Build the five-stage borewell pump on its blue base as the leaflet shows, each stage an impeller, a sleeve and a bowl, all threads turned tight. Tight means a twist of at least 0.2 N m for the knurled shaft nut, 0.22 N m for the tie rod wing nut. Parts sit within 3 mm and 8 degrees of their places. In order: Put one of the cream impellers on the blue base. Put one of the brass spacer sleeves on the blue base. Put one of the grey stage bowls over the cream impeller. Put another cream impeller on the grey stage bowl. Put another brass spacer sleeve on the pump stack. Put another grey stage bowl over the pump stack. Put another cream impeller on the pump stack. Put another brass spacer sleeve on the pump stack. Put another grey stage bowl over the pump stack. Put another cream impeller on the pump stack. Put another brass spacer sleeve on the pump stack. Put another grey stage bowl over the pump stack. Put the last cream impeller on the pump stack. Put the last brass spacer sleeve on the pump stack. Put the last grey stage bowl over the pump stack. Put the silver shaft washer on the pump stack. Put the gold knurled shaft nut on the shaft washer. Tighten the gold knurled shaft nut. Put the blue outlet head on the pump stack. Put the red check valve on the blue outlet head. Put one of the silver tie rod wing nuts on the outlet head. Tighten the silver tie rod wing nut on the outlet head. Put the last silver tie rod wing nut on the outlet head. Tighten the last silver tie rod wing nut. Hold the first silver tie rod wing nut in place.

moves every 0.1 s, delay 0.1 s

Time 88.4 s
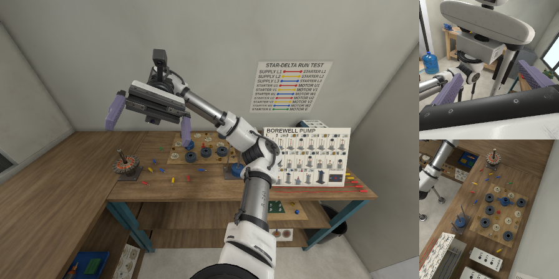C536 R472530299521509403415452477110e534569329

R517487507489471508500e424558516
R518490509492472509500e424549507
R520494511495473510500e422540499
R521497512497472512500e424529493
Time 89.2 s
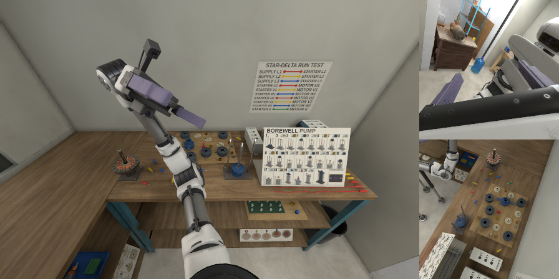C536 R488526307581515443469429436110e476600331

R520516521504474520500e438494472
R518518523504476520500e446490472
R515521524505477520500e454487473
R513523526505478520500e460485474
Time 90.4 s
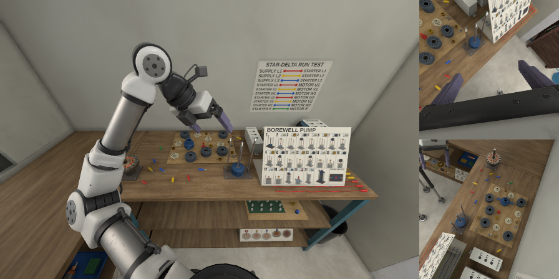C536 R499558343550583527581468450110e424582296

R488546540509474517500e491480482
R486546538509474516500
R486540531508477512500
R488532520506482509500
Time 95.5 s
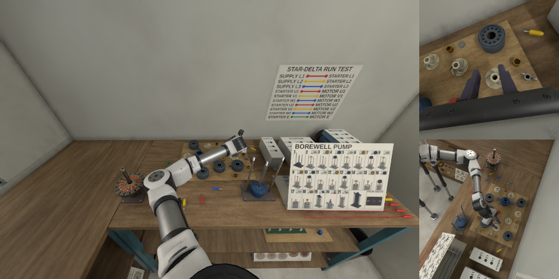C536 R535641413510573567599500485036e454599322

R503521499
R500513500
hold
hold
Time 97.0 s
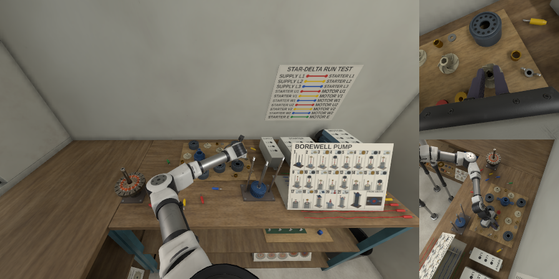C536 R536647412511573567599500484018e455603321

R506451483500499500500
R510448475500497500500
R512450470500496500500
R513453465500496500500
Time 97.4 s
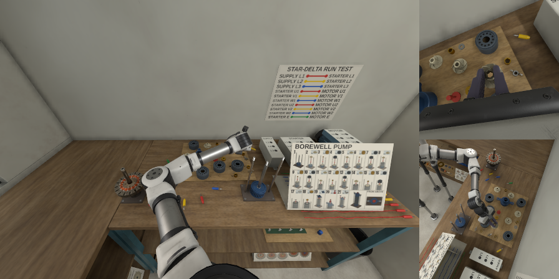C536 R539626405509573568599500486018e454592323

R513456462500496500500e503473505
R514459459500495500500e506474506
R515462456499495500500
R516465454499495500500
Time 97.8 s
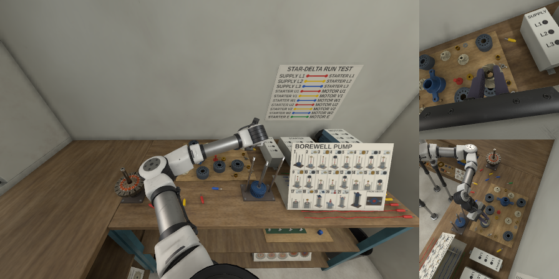C536 R544608389506573569600500492018e455582325

R515468452500496500500
R516471450500496500500e514462505
R516474448500496500500e512442500
R516478447499496500500e514434496
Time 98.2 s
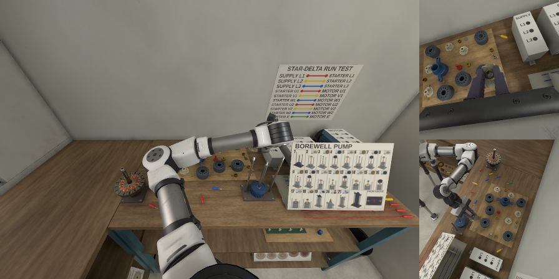C536 R549597373502573569600500497018e459574326

R515484449e515442493
R512493462e514457493
R509502477e510478497
R505505490
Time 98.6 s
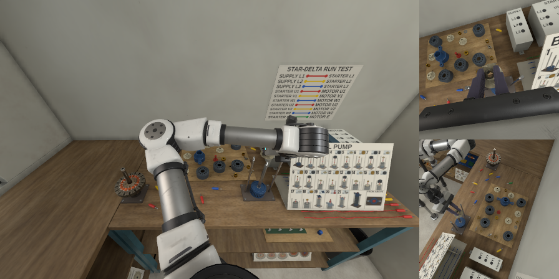C536 R554590353500573569600500500018e464551324

hold
hold
hold
R499503501
R498506501
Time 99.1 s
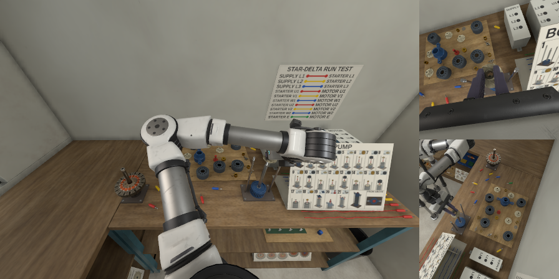C536 R555591351500573568600500500018e466550324

R497508501
R497510500500499500500
R498515500
R499520500
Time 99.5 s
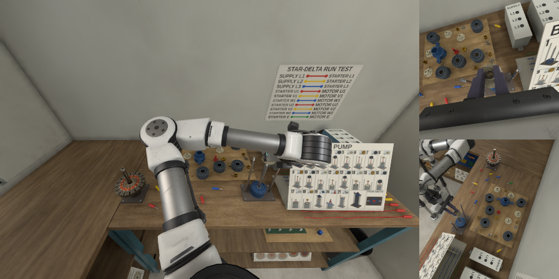C536 R554594351500573568600500501018e465551324

R500524500
R500528500
R500536500
R500545501
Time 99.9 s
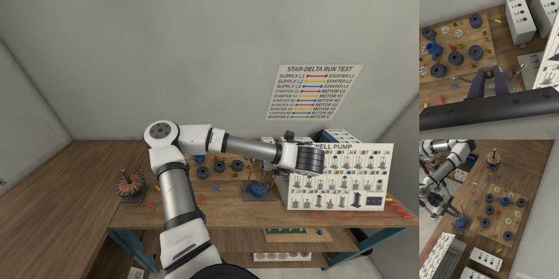C536 R554604351499573568600500501018e465555326

R500551501
R500552501
R499550502
R499546502
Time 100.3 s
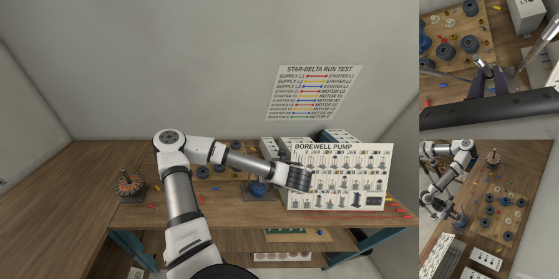C536 R554625351499573568600500501018e467567329

R499536502
R499523501
R499511501
R499503501500500500500
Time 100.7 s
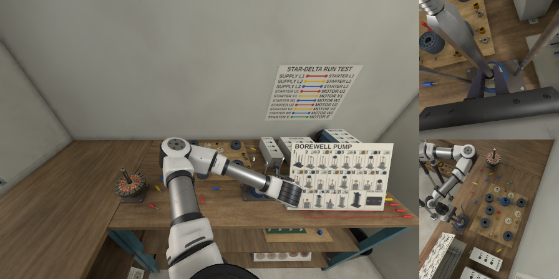C536 R554638351500573568600500501018e468572331

hold
hold
R500500500500500500500
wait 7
R500500500500500500514
hold
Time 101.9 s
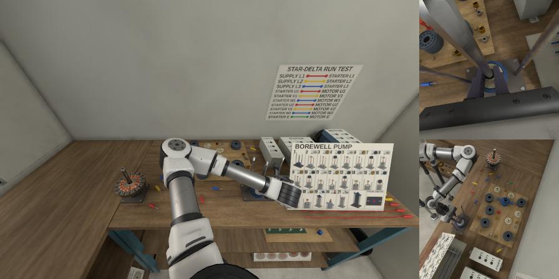C536 R554638351500573568600500501018e468572331

hold
hold
R500498499
R500490493
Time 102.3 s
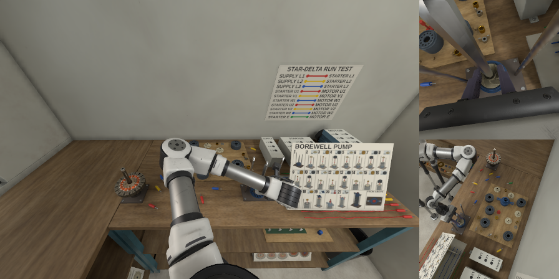C536 R554638351500573568600500501032e468572330

R499479486
R498465479
R497455475e499473496
R494449476e499455490
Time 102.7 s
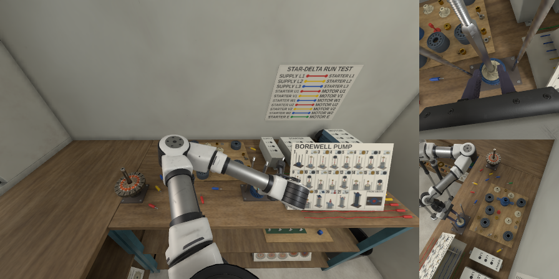C536 R554628345500573568600499501032e468569330

R490448479e492454486
R485447485
R479448492
R472452502
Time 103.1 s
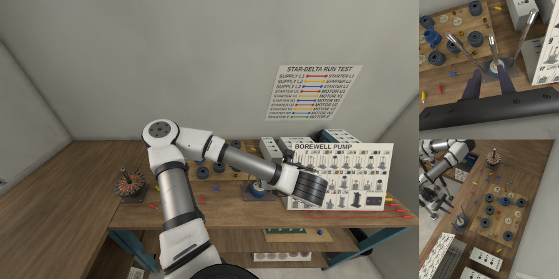C536 R549607337500573569600499500032e464553325

R466458511
R460469521
R455479528
R453490533
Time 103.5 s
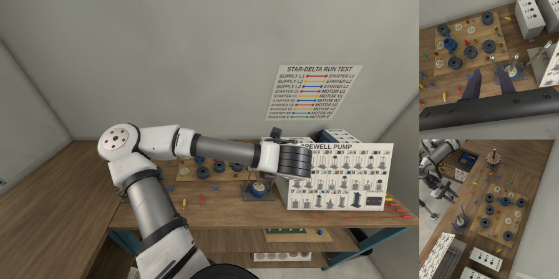C536 R535591343500573568600499500032e447550314

R454498535500500501503
R455506535
R455512535
R456517534
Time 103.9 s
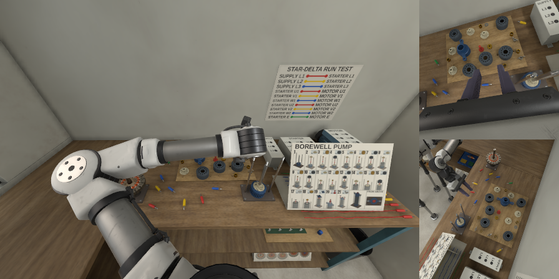C536 R514592358500573568600500500035e427561297

R457520534
R458523533
R459526532
R460528530
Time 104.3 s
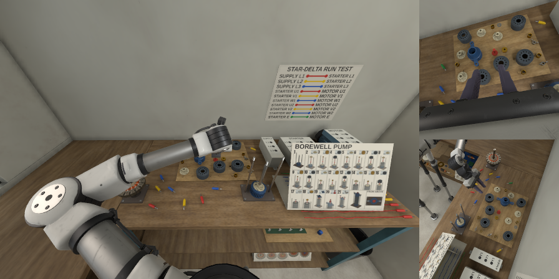C536 R498601372500573568600500500035e419571288

R460530529500500500500
R461532528
R462534527
R463535526
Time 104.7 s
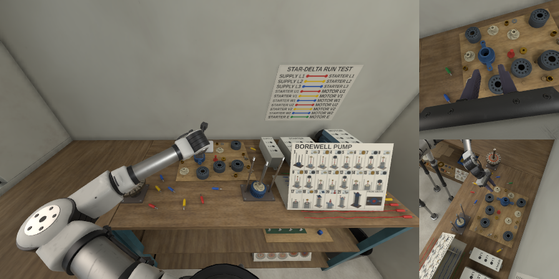C536 R484612382500573568600500500035e417578283

R463537525
R464538524
R465539522
R465540521
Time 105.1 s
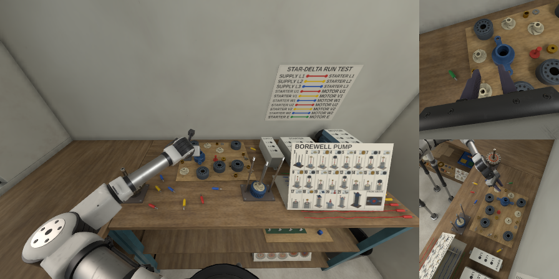C536 R468629394500573568600500500035e416590279

R467540519
R473535515
R481525510
R490513504
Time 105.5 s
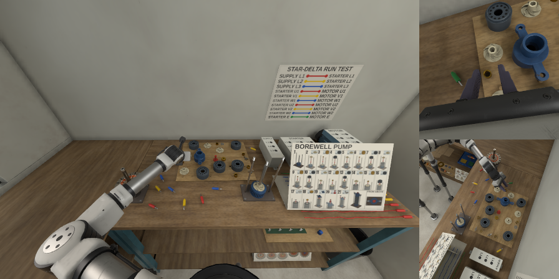C536 R458642400500573568600500500035e416596278

hold
hold
R501500500
hold
R501504502
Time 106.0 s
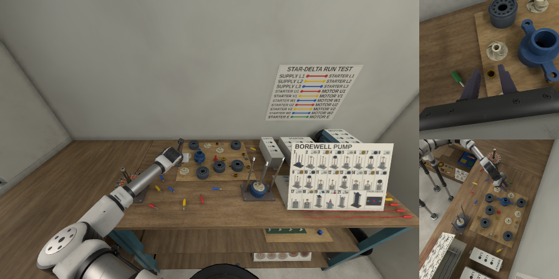C536 R456644400500573569600500500035e417598278

R501509504
R501513504e502502504
R500513502e502502504
R500509500e501503501
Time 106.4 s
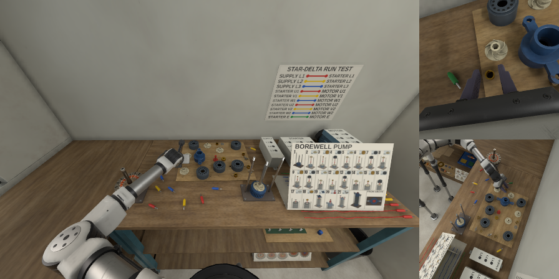C536 R456649402500573568600500500035e417599279

Re501503500
R500501500
R500500500500500500473
hold
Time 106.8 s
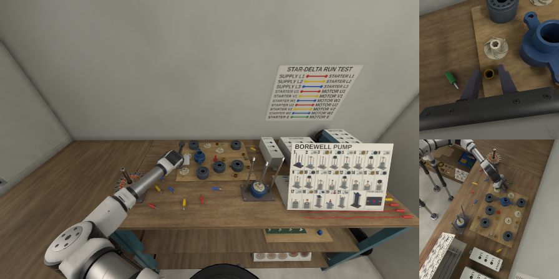C536 R456650402500573569600500500035e418600279

hold
hold
hold
hold
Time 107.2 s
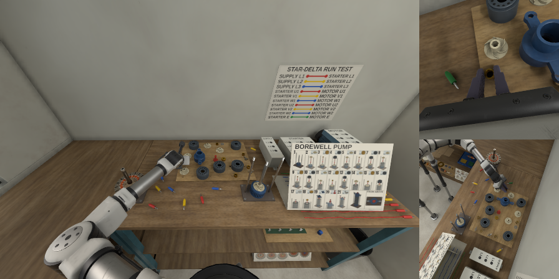C536 R456650401500573568600500500018e418600279

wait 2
R503488499
R509476497
R523467491
R536465486
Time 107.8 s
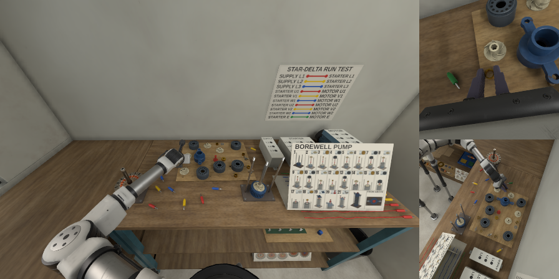C536 R458646401500573568600500500018e417597279

R545466482
R548467480
R549469479
R549470479e507483519
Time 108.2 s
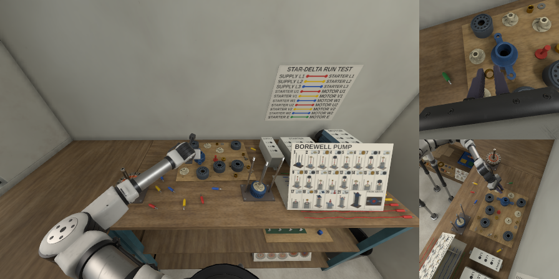C536 R474632394500573569600500500018e417592282

R548471479e509479522
R549471478e511481524
R549471478e515483527
R549470478e517481529
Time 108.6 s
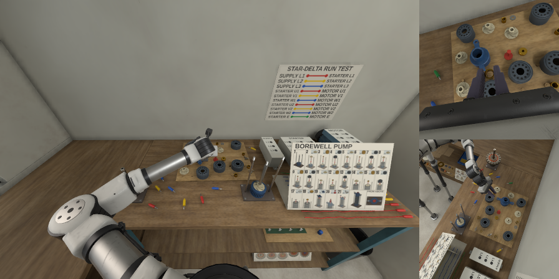C536 R493619385500573568600500500018e421585291

R548471477
R548471476
R548471476
R548472476
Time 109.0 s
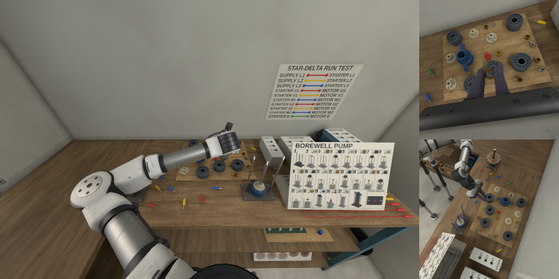C536 R512607375500573568600500500018e429576302

R548472475
R548472474
R548474473e540465526
R548476473e543457521
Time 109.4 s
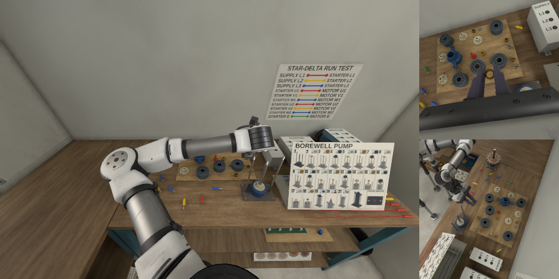C536 R534594364500573568600500500018e447563318

R547483473e545463519
R544493473500500499500
R531507481
R517516489
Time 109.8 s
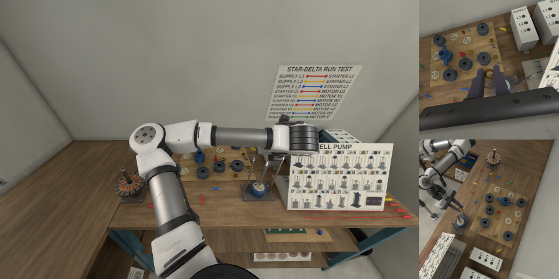C536 R552590353500573568600500500018e463554325

R506514496
R501507499
hold
hold
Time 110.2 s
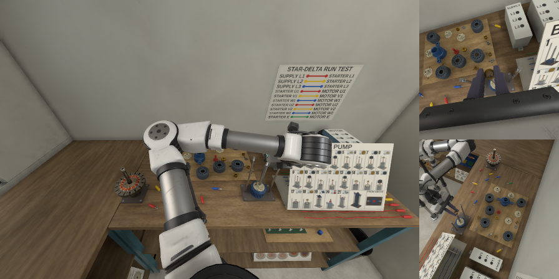C536 R554594351500573568600500500018e465555326

hold
R500507500
R500514500
R500522500
R500527500
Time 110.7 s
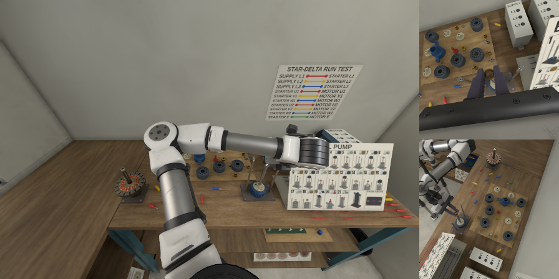C536 R554598351500573568600500501018e465557326

R500535500
R500542500
R500547500
R500549500
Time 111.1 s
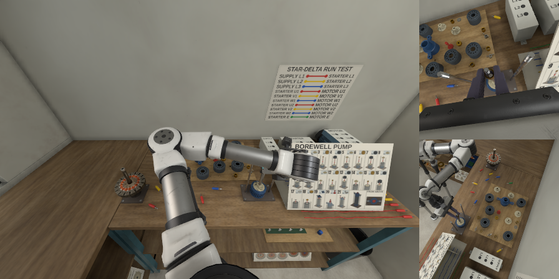C536 R554610351500573568600500501019e465562328

R500548500
R500545500
R500534500
R500521500500500500512
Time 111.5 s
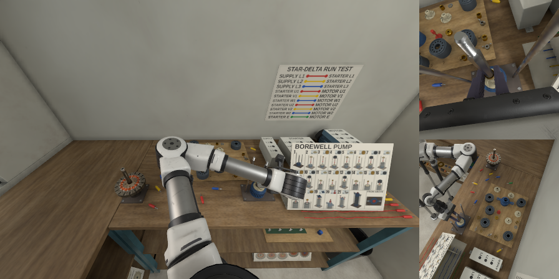C536 R554629351500573568600500501018e467571330

R500509500
R500503500
hold
hold
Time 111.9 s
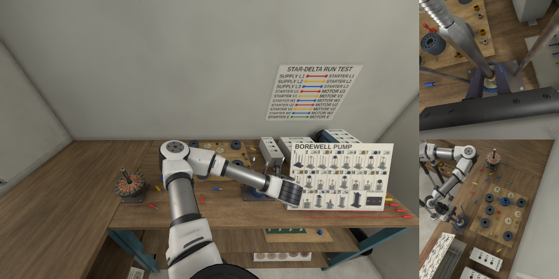C536 R554635351500573568600500501029e467574330

hold
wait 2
R500491492
R500481483
R501467473e506473500
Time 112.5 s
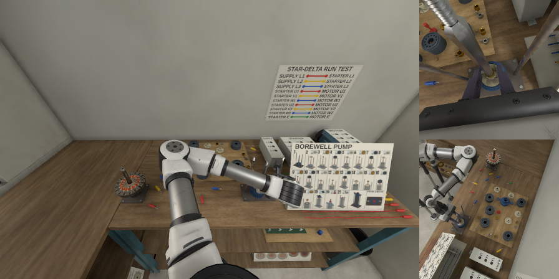C536 R554633349500573568600500501030e467574330

R500459469e509457497
R499452469e508448493
R498450473e504450489
R495447481e495458486
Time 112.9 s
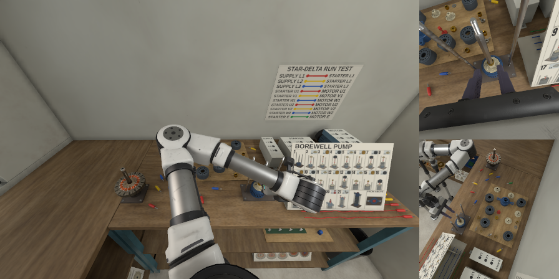C536 R554614336500573568600500500030e470555328

R491446491500500500507
R484450507
R478457522500500501530
R472471535
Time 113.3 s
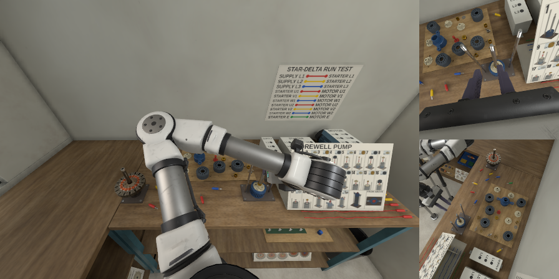C536 R549596336500573568600500500030e465547323

R469484543500500500540
R467498546500500500539
R467508546500501500527
R468517544500504500500
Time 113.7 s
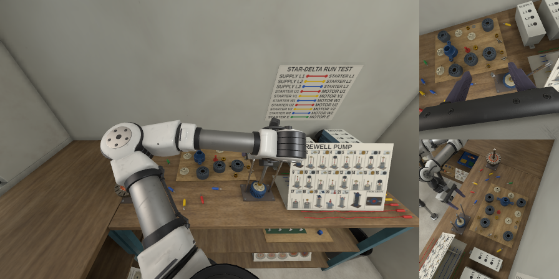C536 R536591355500573568600500499086e445552313

R468523542500506500500
R470529539500508500500
R471534536500510500500
R473538533501511500500
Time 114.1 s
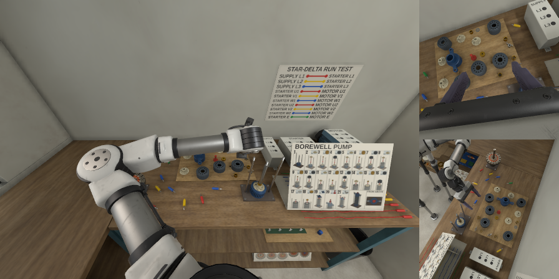C536 R525600369506574567600500491086e435561307

R475541531501511500500
R479545527500511500500
R481549524500510500500
R485552520500510500500
